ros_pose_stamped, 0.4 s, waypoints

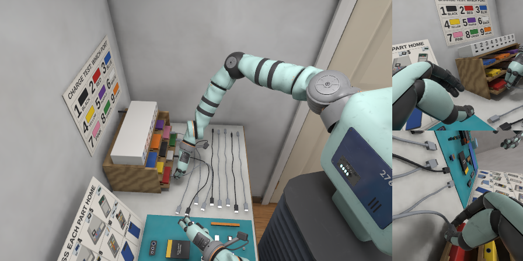R 471 -347 46, 44 -6 -89, 28 96 8, 2, tips 13 29 104, 13 48 105, 5 38 53. L 449 -99 142, 3 -72 -69, -78 42 -47, 26, tips 13 -20 104, 18 -58 105, 4 -58 105. Base. Camera 505 225 875, -14 -69 -71, -98 19 0
right_pose: {position: {x: 0.4711, y: -0.3473, z: 0.0461}, orientation: {x: 0.148, y: 0.962, z: 0.007, w: 0.230}}
right_gripper: {position: 0.0019}
right_thumb: {thumb_x: 0.0128, thumb_y: 0.0288, thumb_z: 0.1038}
right_index: {index_x: 0.0133, index_y: 0.0485, index_z: 0.1054}
right_middle: {middle_x: 0.0055, middle_y: 0.0382, middle_z: 0.0526}
left_pose: {position: {x: 0.4494, y: -0.0989, z: 0.1422}, orientation: {x: 0.400, y: -0.829, z: 0.358, w: 0.158}}
left_gripper: {position: 0.0256}
left_thumb: {thumb_x: 0.0129, thumb_y: -0.0202, thumb_z: 0.1042}
left_index: {index_x: 0.0176, index_y: -0.0585, index_z: 0.1052}
left_middle: {middle_x: 0.0036, middle_y: -0.0582, middle_z: 0.1047}
base: {forward: 0.0000, left: 0.0000, turn_left: 0.000}

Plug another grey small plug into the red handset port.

right_pose: {position: {x: 0.4713, y: -0.3475, z: 0.0452}, orientation: {x: 0.149, y: 0.962, z: -0.025, w: 0.228}}
right_gripper: {position: 0.0000}
right_thumb: {thumb_x: 0.0139, thumb_y: 0.0384, thumb_z: 0.1007}
right_index: {index_x: 0.0147, index_y: 0.0392, index_z: 0.1016}
right_middle: {middle_x: 0.0054, middle_y: 0.0376, middle_z: 0.0532}
left_pose: {position: {x: 0.4491, y: -0.0983, z: 0.1423}, orientation: {x: 0.400, y: -0.829, z: 0.358, w: 0.158}}
left_gripper: {position: 0.0261}
left_thumb: {thumb_x: 0.0131, thumb_y: -0.0198, thumb_z: 0.1042}
left_index: {index_x: 0.0176, index_y: -0.0587, index_z: 0.1053}
left_middle: {middle_x: 0.0036, middle_y: -0.0575, middle_z: 0.1047}
base: {forward: 0.0000, left: -0.0001, turn_left: 0.000}
